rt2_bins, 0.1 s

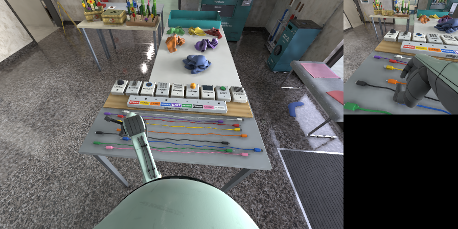R 506 309 28, -8 53 -85, 98 -9 -15, 10, tips 22 34 128, 24 75 130, 8 52 88, -13 49 79. Base. Camera 106 8 678, 63 7 -77, 11 -99 0

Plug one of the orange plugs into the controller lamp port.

0 128 128 127 128 128 128 233 128 130 128 128 127 128 128 128 128 128 128 128 128 128 128
